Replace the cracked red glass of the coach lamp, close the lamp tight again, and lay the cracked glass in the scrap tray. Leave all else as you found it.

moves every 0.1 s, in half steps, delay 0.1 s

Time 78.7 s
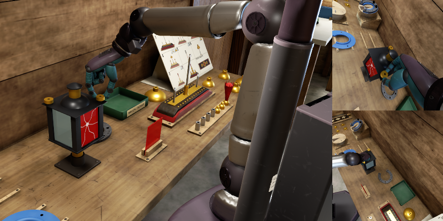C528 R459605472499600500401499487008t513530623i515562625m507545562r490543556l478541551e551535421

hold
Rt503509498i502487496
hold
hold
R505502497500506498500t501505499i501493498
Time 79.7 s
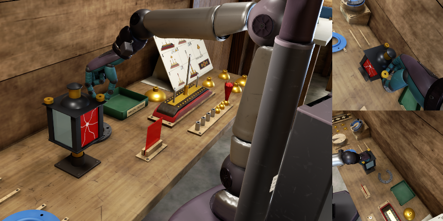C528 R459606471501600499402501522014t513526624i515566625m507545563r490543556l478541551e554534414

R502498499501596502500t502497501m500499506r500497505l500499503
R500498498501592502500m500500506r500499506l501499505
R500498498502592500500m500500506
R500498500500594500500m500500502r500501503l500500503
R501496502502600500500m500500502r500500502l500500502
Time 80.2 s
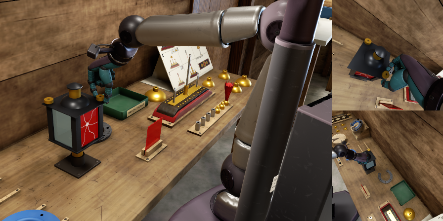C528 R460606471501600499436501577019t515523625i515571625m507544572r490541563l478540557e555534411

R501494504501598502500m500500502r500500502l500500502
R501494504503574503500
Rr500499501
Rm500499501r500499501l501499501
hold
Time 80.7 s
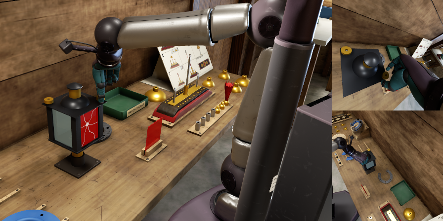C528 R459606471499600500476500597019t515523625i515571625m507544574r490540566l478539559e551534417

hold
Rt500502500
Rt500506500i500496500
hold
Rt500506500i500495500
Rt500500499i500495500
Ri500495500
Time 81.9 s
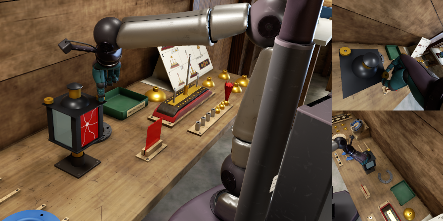C528 R459606471500600500476500597009t515529624i515563625m507543573r490540565l479539559e551534417

R502498500500480500500i502488497m500500497r500500497l501501497
R502500500500448500500m500500497r500500497
R502500500500420500500m500500497r500500497l500500498
R502500500500408500500m500500497r500500497l500500498
R504498501500408500500
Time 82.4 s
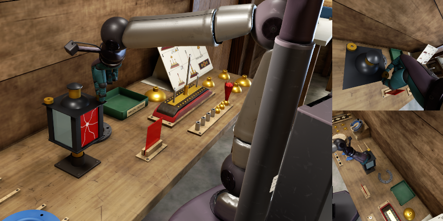C528 R459606471500600499450501587009t515530624i516563626m507543568r490540560l479539555e555534412

R503498503501408502500i501488496m500500497r500501497l500501498
R501498502501408502500
R501498502501406502500m500500497l500501498
R501498502501402502500
R501498502500392502500m500501498r499501499l500501499
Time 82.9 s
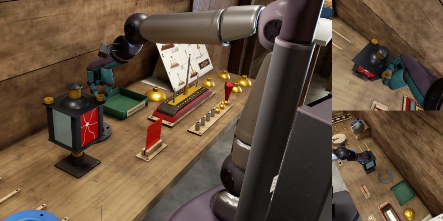C528 R459606471501600500408501539008t516530624i515564625m507543564r490541557l479541552e554534412

R502498500500396502500
R502498500500426502500
Rt499512497r500502499
R502496499
hold
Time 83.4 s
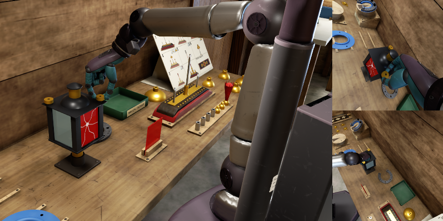C528 R459606471500600500401500488009t516530624i515564625m507544563r490542556l478541551e551535421

R502494500
hold
hold
hold
hold
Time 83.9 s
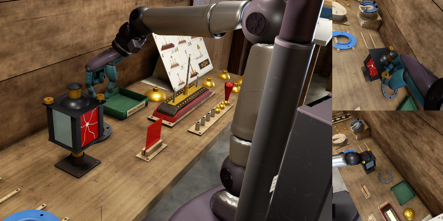C528 R459605471500600500401500487009t515530624i515564625m507544563r490543556l478541551e551535421

R504484499
R504466499500504500500
R504440499500510500500
R506422501500516500500
R514426518500526500500
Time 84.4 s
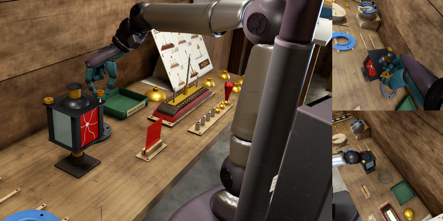C528 R459599471500600500401500490009t515530624i515564625m507544563r490543556l478541551e552535419

R524448537500536500500
R534504554500538500500
R539560559500538500500
R533606549500534500500
R524630535500534500500
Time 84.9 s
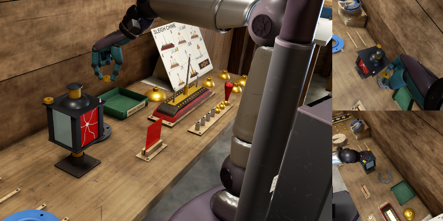C528 R464597479500600500401500513009t515530624i515564625m507544563r490543556l478541551e553534417

R514640518502532500500
R507642506502532500500
R504644499502530500500
R502644499500530500500
R502644499500530500500
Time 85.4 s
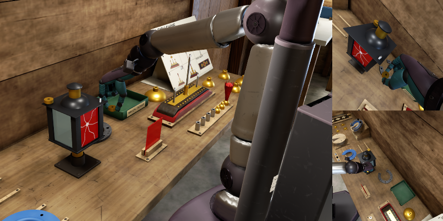C528 R466626483500600500406500535009t515530624i515564625m507544563r490543556l478541551e550535423

R502642499502532500500
R503634497502530500500
R503620497502526500500
R502594499502518500500
R504568499502512500500
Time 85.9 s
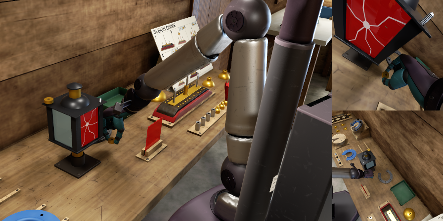C528 R466653483500600499415500553009t515530624i515564625m507544563r490543556l478541551e539538435

R504538499
R504518499
hold
hold
hold
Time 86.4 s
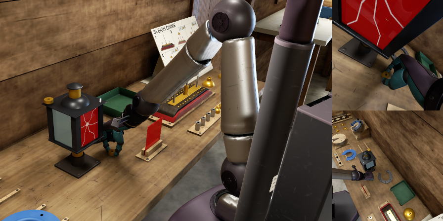C528 R466660483500600500417500556009t515530624i515564625m507544563r490543556l478541551e537540438

hold
Rt500506498i501494498
Rt500499500i500499500
Rt500498500i500502500
Rt500496500i500504500
Rt500493500i500507500m500500502r500499502l500499502
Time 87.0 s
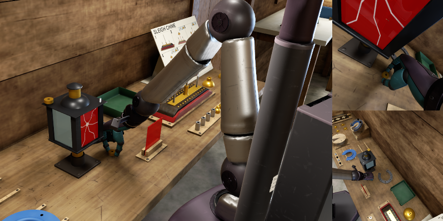C528 R466660483500600500417500556014t515526625i515567625m507544563r490543556l478541551e537540438

Rt500494500m500499506r500497503l501497503
Rt500497500i500503500m499499509r500498506l500498505
Rr500499504
Rm500500505l500500502
Rm500500502r500500502l501500502
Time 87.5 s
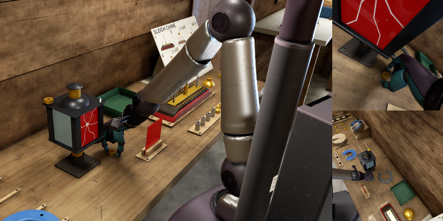C528 R466660483500600500417500556020t515522625i515572625m506543572r490540562l478539556e537540438

Rm500500502r500500502
Rr500500502l501500502
Rr500500502l500500502
Rr500500502
R502494499t500499500i500501500r500500502
R502476499
R502450500
R500416500
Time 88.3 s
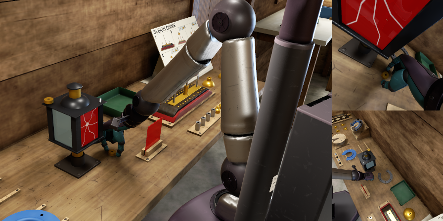C528 R466658483500600500417500556021t514521625i515572625m506543574r490540566l478539559e538539435

R500390500500502500500
R502370499
R502358499
R504354499498504500500
R502352499
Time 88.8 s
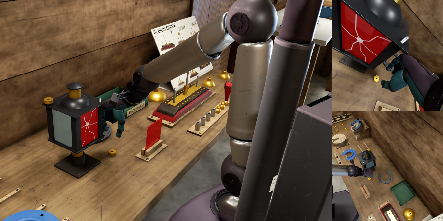C528 R466635483500600500418500557022t514521625i515573625m506543574r490540566l478539559e547535419

R499352498500504500500
R489352493
R475356486500502500500
R456364477500504500500
R436376468
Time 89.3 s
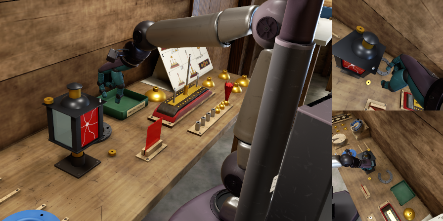C528 R462603481500600500419500559022t514521625i515573625m506543574r490540566l478539559e554534413

R417390459500504500500
R403408451
R390426444
R383452440500504500500
R381482440
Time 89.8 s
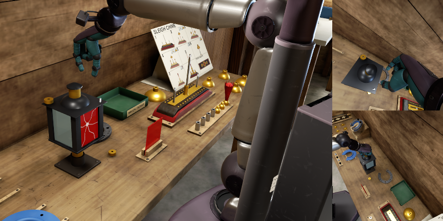C528 R443585471500600500421500561022t514521625i515573625m506543574r490540566l478539559e546535418

R396532447500504502500
R416574457500504502500e441514529
R449600473
R475604484
R492586492
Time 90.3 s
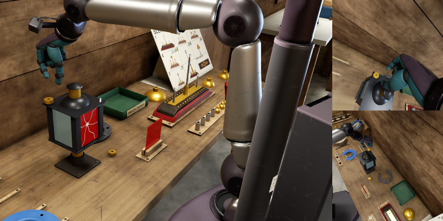C528 R427596463500600500422500563022t514521625i515573625m506543574r490540566l478539559e535537423

R499566496
R502540499
hold
hold
hold
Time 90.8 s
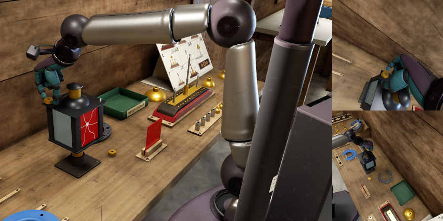C528 R426607463500600500422500563022t514521625i515573625m506543574r490540566l478539559e533538424

hold
R502502500t501506500i500495500
R500506500
R500508500i500495500
Rt500505500i500495500
Rt500506500i500495500
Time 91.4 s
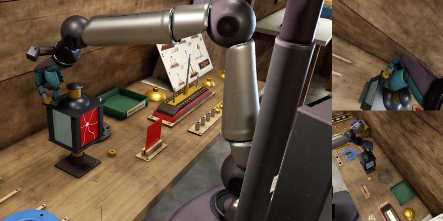C528 R426607463500600500422500563014t514525625i515566626m506543574r490540566l478539559e533538424

Ri500495500
R502508500500502500500t501506500i500499500
Rt501506499
Rt501505499i500494499
Rt501509497i501488497m500500498r500500498l501501499
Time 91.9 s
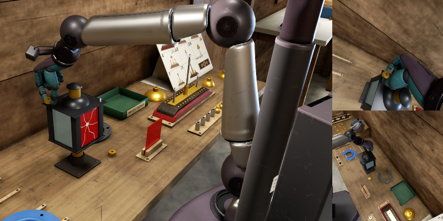C528 R426607462500600499423500563010t514529625i515565626m506543574r490540566l478539559e533538424

Rt502514496i503482495m500500497r500500497l501500497
R502506500500496500500t502519494i503480493m500500497l501500497
R502506500502490500500m500500497r500500497l501500497
R502506500502476500500t502519494i504480493m500500497r500500497
R504506501500464500500m500500497l500500498
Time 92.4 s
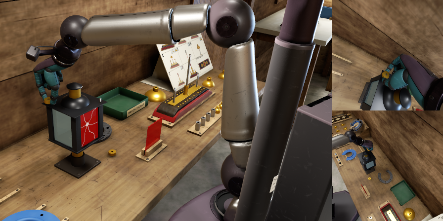C528 R426607463500600500420500560008t515530624i515563626m506543569r490540562l479539555e533538425

R504506501500456500500m500500497r500500497l500500498
R502506499500452500500
R502506499500450500500i501480493m500500497r500501497l500501498
R502506499500450502500
R502506500500450502500
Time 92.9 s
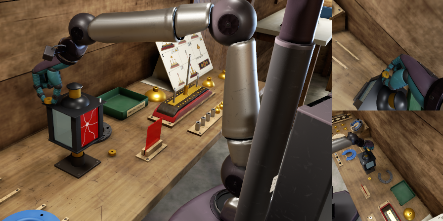C528 R426607463500600500404500529008t516530624i515563626m507543565r490541558l479540552e535538429

R502506500500450502500m500501498r499501498l500501499
R502506500500450500500
R502506499500450500500
R502506499500450500500t499518494m500501499r500502499l500501499
R504506499500454502500
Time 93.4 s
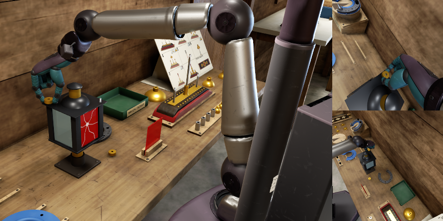C528 R425607463500600500400500495009t516530624i515563626m507545563r490543556l478542551e535540437

R504506499500468502500
hold
hold
R502506499
hold
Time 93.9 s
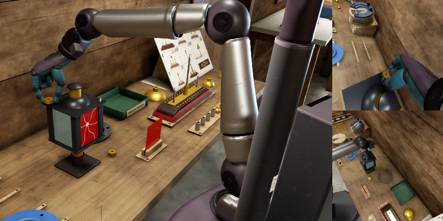C528 R426607463499600500401499485009t516530624i515563626m507545563r490543556l478542551e534541440

R502498499500500500500t498518494
hold
hold
hold
Rt500517495
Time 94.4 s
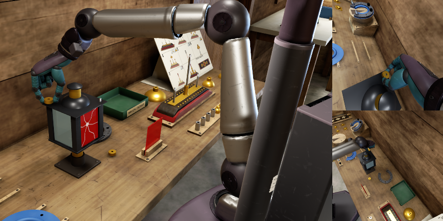C528 R426607463500600500401500486009t514530624i515563626m507545562r490543556l478542551e535541440

Rt500508498i502490497
Rt500499500i500501500
Rt500498500i500503500
Rt500496500i499504500
Rt501493500i500508500m500499503r500498502l500499502
Rt501492500i500506500m500499504r500499504l500499503
Rt501493500m500500506r500498507l501498506
Ri500500499m500500506l501499504
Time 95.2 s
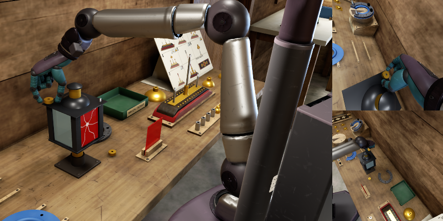C528 R425607463500600500401500485022t515521624i515572626m507544567r490542560l478541554e535541440

Rt500499500m500500506r500500504
Rm500500502r500500502l500500502
Rm500500502r500500502
Rt500500501m500500502l500500502
Rr500500502
Rr500499501
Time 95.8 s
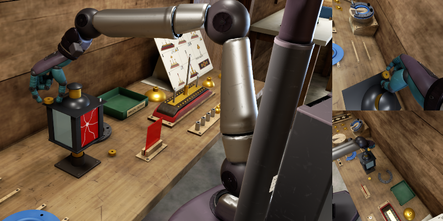C528 R426607463500600500401500485022t515521625i515572625m507544574r490540566l479539559e535541440

R504500501m500500501r500499501l501499501
R504502501
R504504501
R502506500
hold
R502508500500498500500t500499499
hold
R504506499
hold
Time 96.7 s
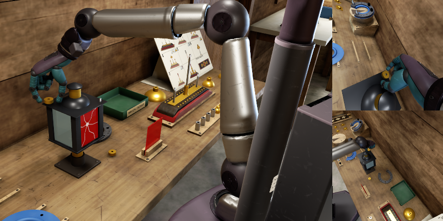C528 R426607463500600500401500485022t515521624i515572625m507544574r490540566l479539559e534541440

hold
R502500499t499500501
R502496499
R500494498
hold
R502496499
Rt500501500
hold
Rt500501500
hold
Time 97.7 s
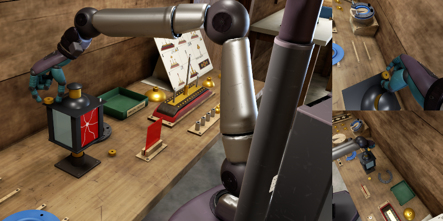C528 R425607463500600500401500484021t515522625i515571625m507544574r490540566l479539559e534541440

hold
Rt500506500i500496501
hold
Rt500506500i500495500
Rt500505500i500493500
Rt500500499i500493500
Ri500494500
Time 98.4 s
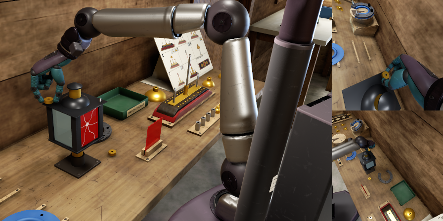C528 R425607463500600500401500485011t515528625i515564626m507544574r490540566l479539559e534541440

Rt500504499
Rt501509499i501493498m500500499r500500498l500500499
Rt501512498i502491497m500500497r500500497l500500497
Rl501500497
Ri502490497m500500497r500500497
Rm500500497r500500497l501501498
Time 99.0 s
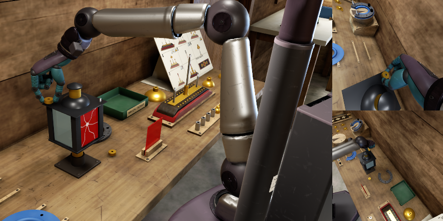C528 R425607463500600500401500485009t515529624i516563626m507544571r490540563l479539557e534541440

Rm500500497l500500498
Rm500500497r500500497l500500498
Rm500500497l500500498
Rm500500497r500501497l500501498
hold
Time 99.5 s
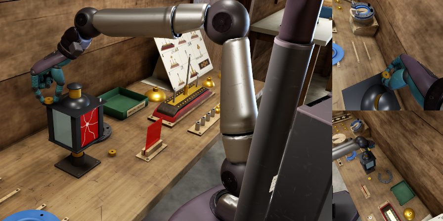C528 R425607463500600500401500485010t515529624i516563626m507544566r490540558l479540553e534541440

Rm500500497r500501498l500501498
hold
hold
Rm500501499r499501499l500501499
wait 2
Rt501504499i501496499m500499502r500499501l500499501
Rt500496500i500504500r501499503l500499502
Rt500495500i500505500m500499503l501499503
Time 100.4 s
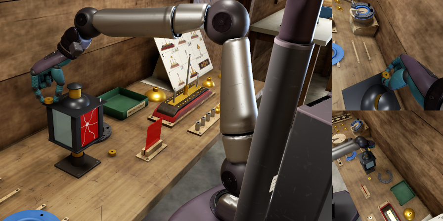C528 R425607463500600500401500485013t515527624i516565626m507544565r490541558l478541552e534541440

Ri499504500m500500503r500500503
Rt501498500
Ri499500500m500500502r500500502l500500501
Rt501501500i499498500l500500501
Rt501505499i500494499m500500502
Rt501511498i501489498r500500501l500500501
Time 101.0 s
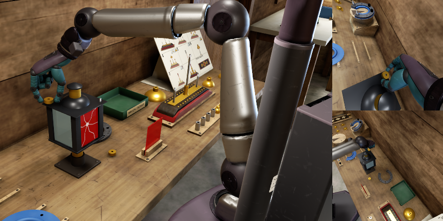C528 R425607463500600500401500484014t516526624i515566626m507544568r491541561l479540555e534541440

Rt501513498i502487498
Rt498511498i502489498
Rt497510498r500499501
Rt496511498i503489497
Rt496511498i504489497m500500501l501500501
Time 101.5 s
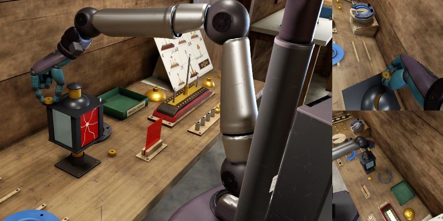C528 R425607462500600500401500485009t514529624i516563626m507544569r491540563l478540555e534541440

Rt496512498i505488497
Rt496513498i504488497
Rt497514498i503487497
Rt499514498i502487497
Rt500514498
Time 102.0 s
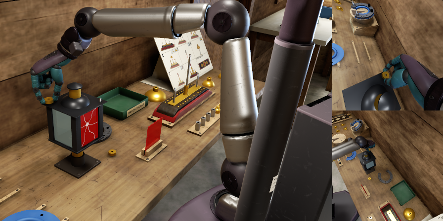C528 R425606462500600500401500485004t505532625i526559627m507544570r491540563l479540556e534541440

Rt496503499i503498499
Rt495499500i504502500
Rt496498500i504503500
Rt501495500i500505500
Rt508493500i492507500
